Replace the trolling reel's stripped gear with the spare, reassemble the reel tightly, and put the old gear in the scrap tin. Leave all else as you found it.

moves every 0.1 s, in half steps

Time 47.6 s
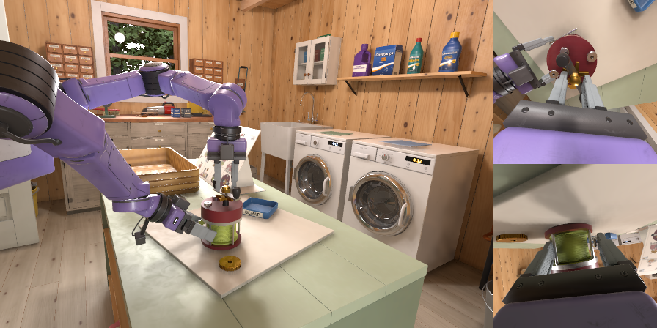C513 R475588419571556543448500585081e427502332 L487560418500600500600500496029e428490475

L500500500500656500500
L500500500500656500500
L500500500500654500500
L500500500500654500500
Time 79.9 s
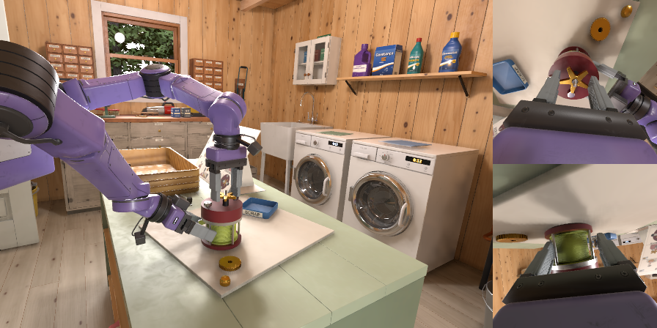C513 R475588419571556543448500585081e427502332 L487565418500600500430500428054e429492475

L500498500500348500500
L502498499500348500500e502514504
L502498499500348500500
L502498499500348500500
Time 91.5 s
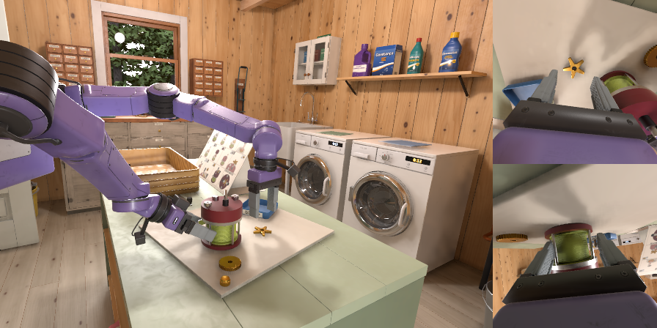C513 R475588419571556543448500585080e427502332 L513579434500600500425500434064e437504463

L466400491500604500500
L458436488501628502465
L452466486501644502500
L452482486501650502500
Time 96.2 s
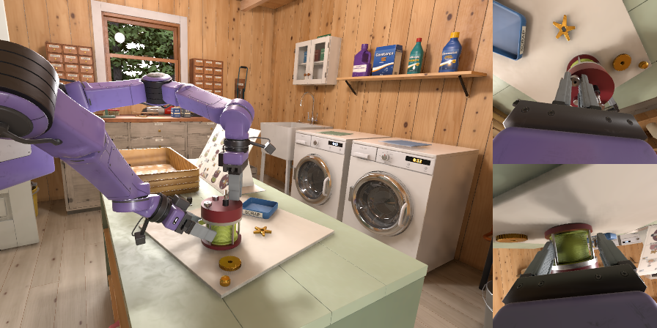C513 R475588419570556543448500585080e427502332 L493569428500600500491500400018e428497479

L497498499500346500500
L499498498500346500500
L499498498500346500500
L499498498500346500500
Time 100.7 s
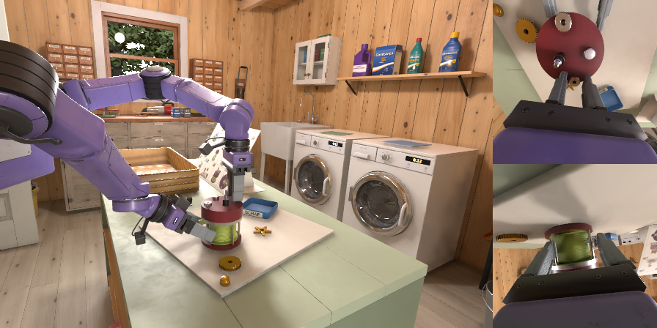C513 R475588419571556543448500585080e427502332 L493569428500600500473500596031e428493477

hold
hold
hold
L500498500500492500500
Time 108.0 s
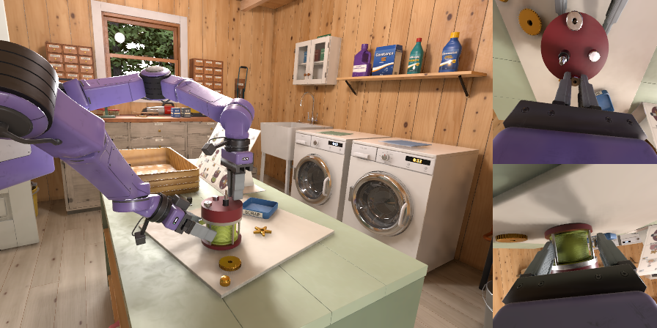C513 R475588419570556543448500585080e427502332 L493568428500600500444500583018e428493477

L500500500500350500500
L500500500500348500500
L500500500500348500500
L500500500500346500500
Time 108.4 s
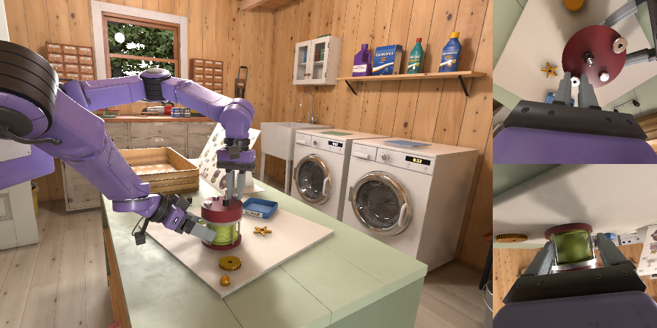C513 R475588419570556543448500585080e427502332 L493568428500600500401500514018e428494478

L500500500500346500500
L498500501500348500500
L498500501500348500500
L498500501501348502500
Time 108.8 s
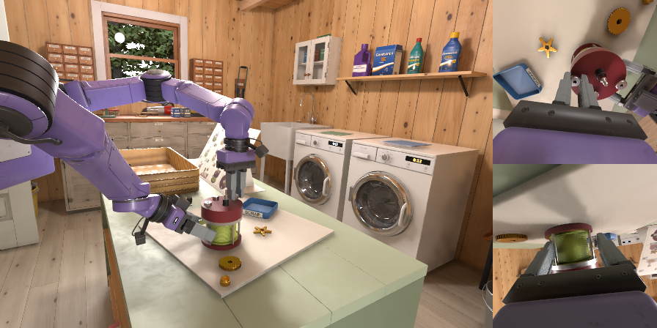C513 R475588419570556543448500585080e427502332 L493568428500600500424500435018e428495478

L498500501501346502500
L498500501501346502500e502516504
L498500501500348500500
L498500501500348500500
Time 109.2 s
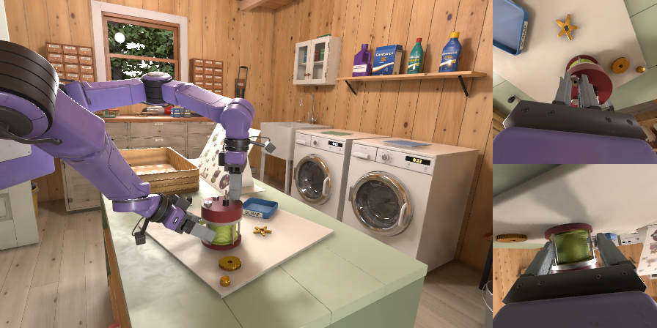C513 R475588419570556543448500585080e427502332 L493568428500600500499500400018e428497479

L497500499500348500500
L497500499501346502500
L499500498501346502500
L499498498500348500500
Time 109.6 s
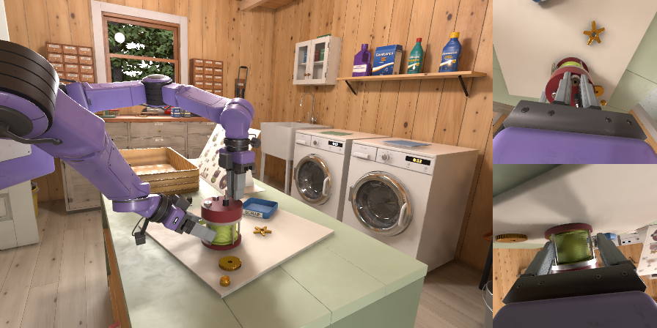C513 R475588419570556543447500585080e427502332 L493568428500600500574500433018e428499479

L499498498500348500500
L499498498500348500500
L499498498500348500500
L500498500500348500500
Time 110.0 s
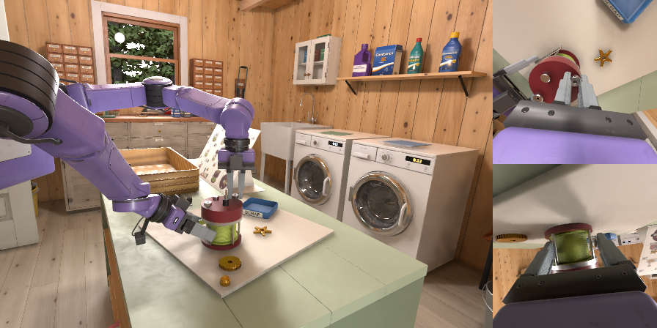C513 R475588419570556543448500585080e427502332 L493568428500600500599500511018e428500480

L500498500500348500500
L500498500500354500500
L500498500500394500500
L500498500500440500513
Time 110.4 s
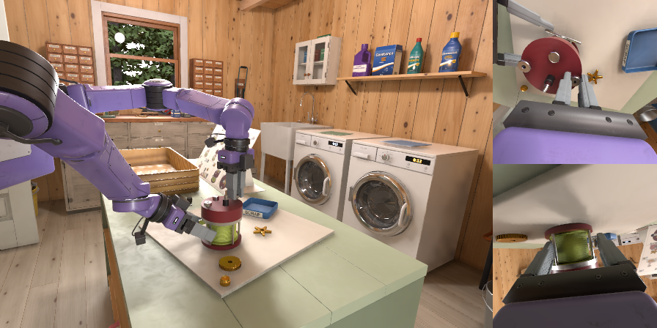C513 R475588419570556543448500585080e427502332 L493568428500600500568500574018e428502480

hold
hold
L499500498500498500500
hold
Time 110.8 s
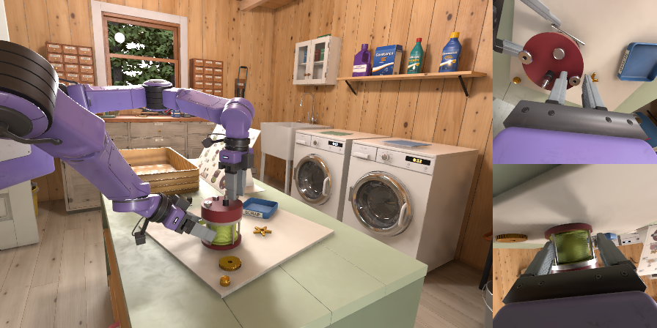C513 R475588419570556543448500585080e427502332 L493568428500600500554500584031e428502480

hold
hold
L498502501500548500500
L498502501500594500500
L500502500500632500500
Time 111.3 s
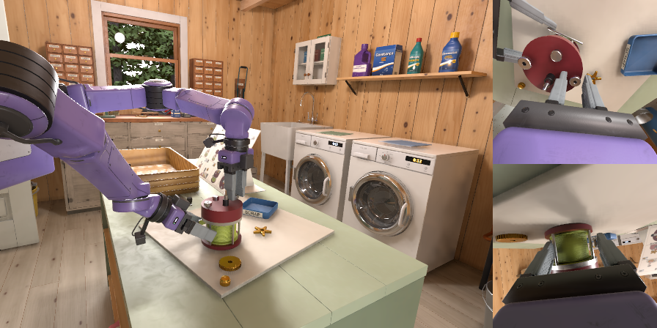C513 R475588419570556543448500585080e427502332 L493568428500600500569500572031e428502480

L500500500500646500500
L500500500500652500500
L500500500500652500500
L499498498500652500500
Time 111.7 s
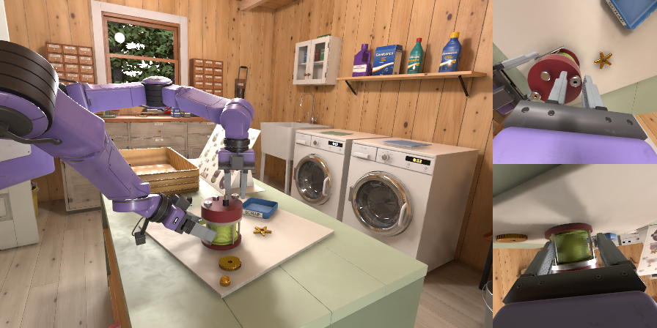C513 R475588419570556543448500585080e427502332 L493568428500600500600500499031e428500480

L500500500500652500500
L500498500500652500500
L500500500500654500500e501494497
L500500500500652500500
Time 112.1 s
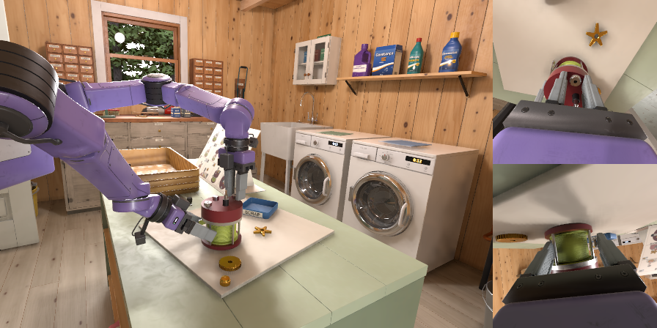C513 R475588419570556543448500585080e427502332 L493568428500600500565500424031e428498479

L500500500500652500500
L500500500500652500500
L500498500500652500500
L500500500500652500500
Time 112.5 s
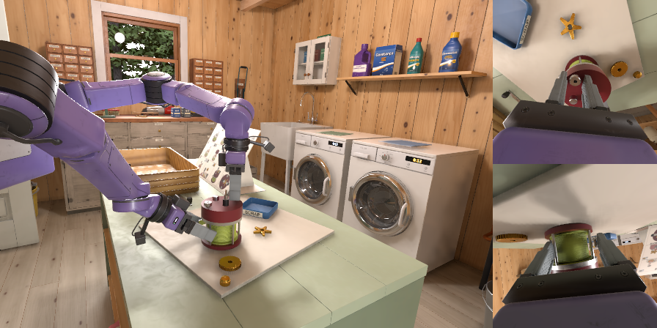C513 R475588419570556543448500585080e427502332 L493568428500600500497500400031e428496479

L499500498500652500500
L499500498500654500500
L500498500500654500500
L502498499500654500500
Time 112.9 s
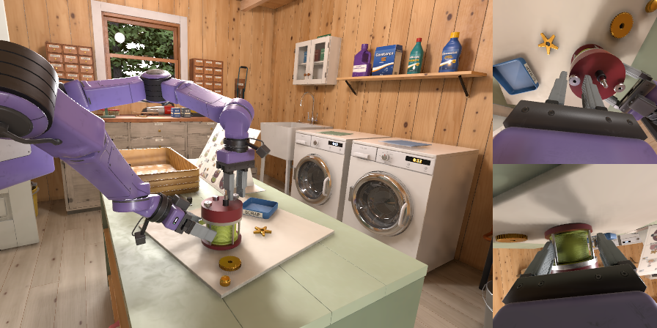C513 R475588419570556543448500585080e427502332 L493568428500600500423500436031e428495478

L502500499500652500500
L500500500500652500500
L500500500500652500500
L500500500501652502500
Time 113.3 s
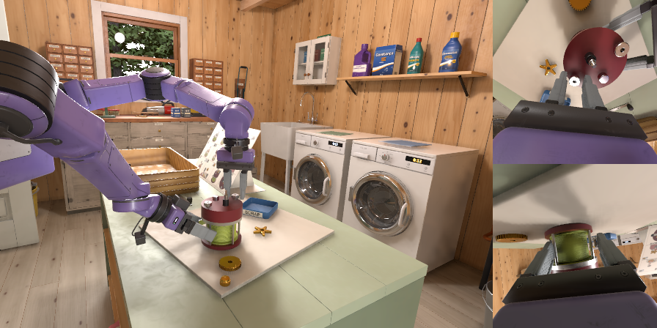C513 R475588419570556543448500585080e427502332 L493568428500600500403500525031e428493478

L500500500501652502500
L500500500501652502500
L499500498500644500500
L500500500500606500500
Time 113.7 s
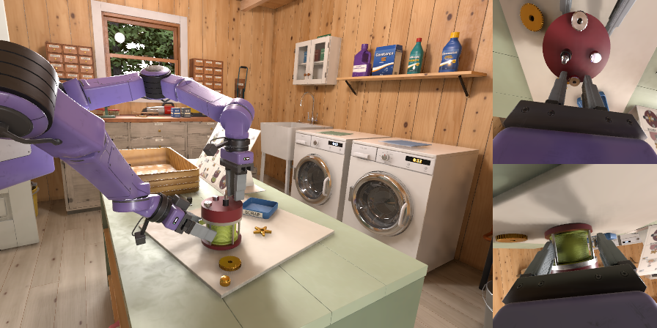C513 R475588419570556543448500585080e427502332 L493568428500600500445500584031e428492477

L500498500500560500469e499504503
L500498500
hold
hold
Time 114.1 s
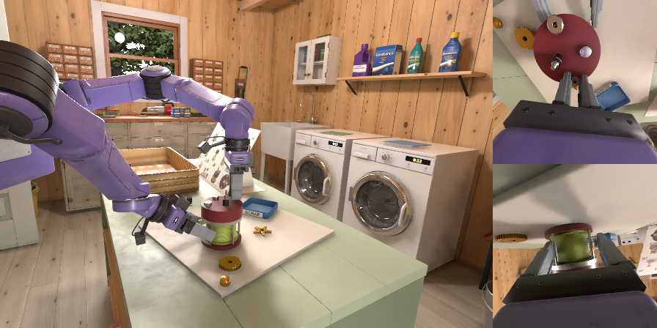C513 R475588419570556543447500585080e427502332 L493568428500600500479500598018e428493477

L500500500500492500500
L500500500500454500500
L500500500500408500500
L500498500500372500500
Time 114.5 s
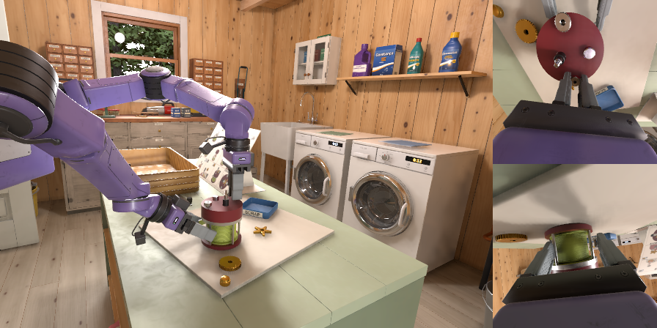C513 R475588419570556543447500585080e427502332 L493568428500600500460500592018e428493477

L500498500500354500500
L500498500500350500500
L500498500500348500500
L500498500500348500500
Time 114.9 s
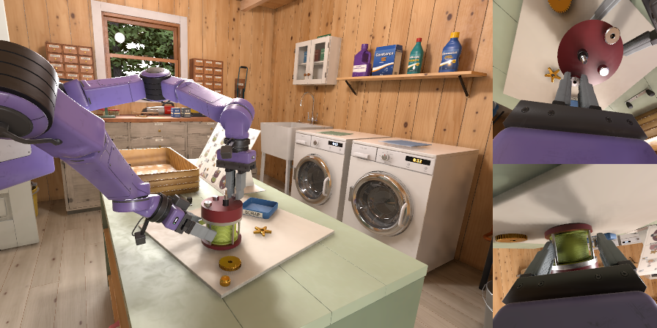C513 R475588419570556543447500585080e427502332 L493568428500600500406500534018e428494477

L498498501500346500500
L498498501500346500500
L498498501500348500500
L498498501500348500500
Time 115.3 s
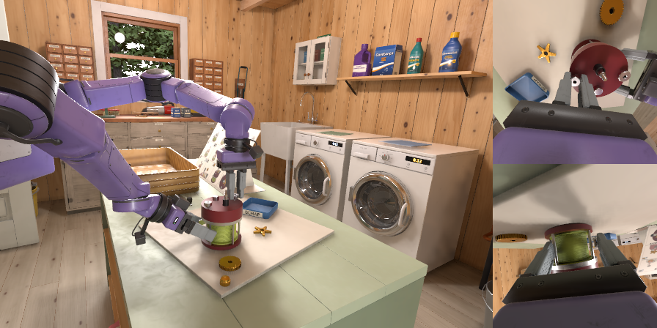C513 R475588419570556543447500585080e427502332 L493568428500600500412500452018e428495478

L498498501500348500500
L498498501500348500500e502514504
L497498499500348500500
L497498499500348500500
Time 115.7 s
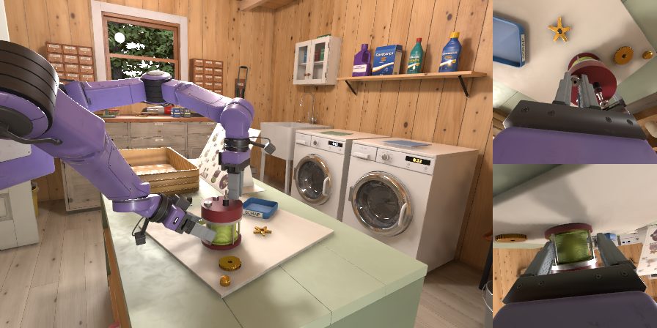C513 R475588419570556544447500585080e427502332 L493568428500600500477500403018e428496479

L497498499500346500500
L497498499500346500500
L497498499500346500500
L497498499500348500500
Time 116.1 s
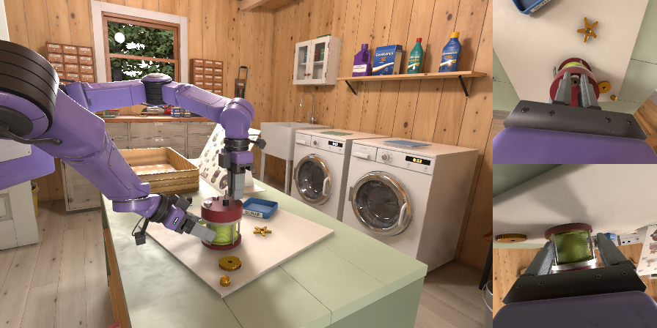C513 R475588419570556544447500585080e427502332 L493568428500600500558500419018e428498479

L497498499500348500500
L499498498500348500500
L499498498500348500500
L499498498500348500500
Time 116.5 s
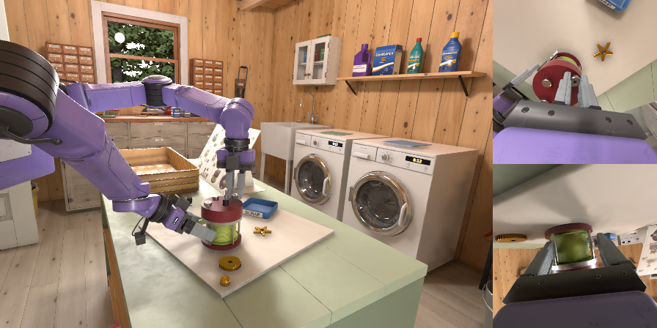C513 R475588419570556543447500585080e427502332 L493568428500600500599500490018e428499479

L499498498500348500500
L499498498500348500500
L499498498500354500500e500520504
L499498498500394500500
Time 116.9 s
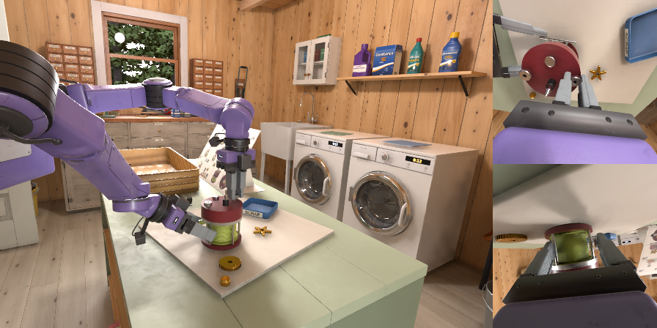C513 R475588419570556543448500585080e427502332 L493568428500600500574500567018e428501480

L498498501500440500513
hold
hold
hold
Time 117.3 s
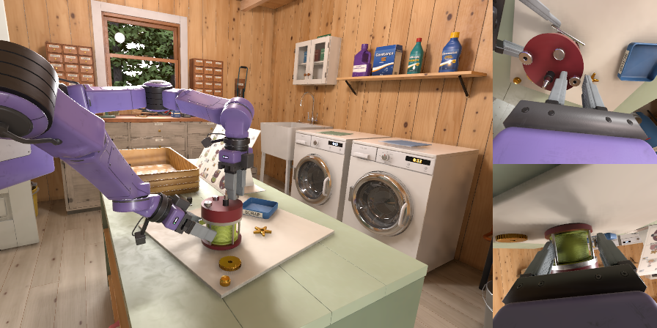C513 R475588419570556543448500585080e427502332 L493568428500600500554500584031e428503480

hold
hold
L501500497500548500500
L501500497500594500500
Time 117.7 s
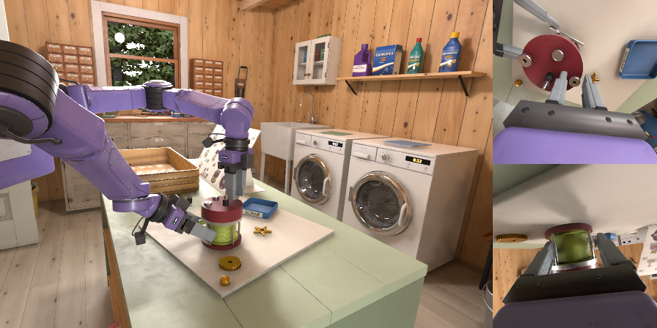C513 R475588419570556543448500585080e427502332 L493568428500600500563500578031e428503480

L501500497500634500500
L502500499500648500500
L500500500500654500500
L500500500500654500500
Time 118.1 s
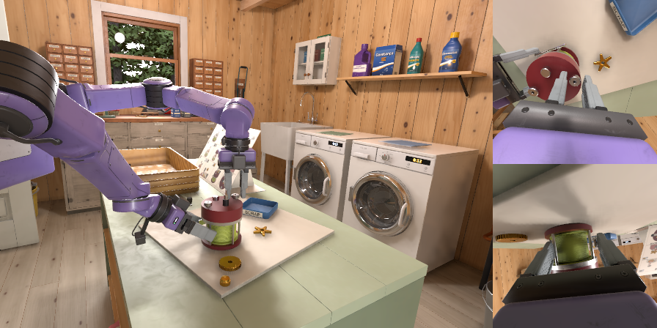C513 R475588419570556543448500585080e427502332 L493568428500600500600500508031e428501480

L500500500500654500500
L501500497500654500500
L499500498500654500500
L499500498500654500500
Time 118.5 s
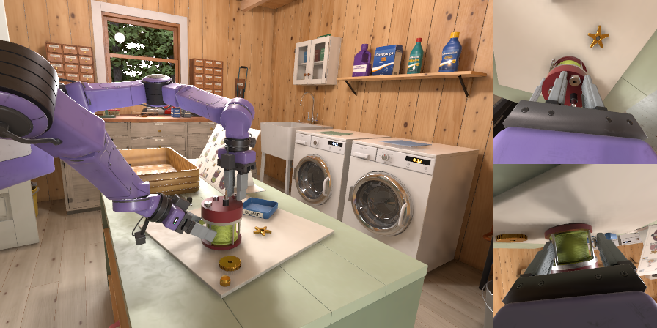C513 R475588419570556543448500585080e427502332 L493568428500600500572500430031e428498479

L500498500500654500500
L500500500500654500500
L500500500500656500500
L500498500500656500500
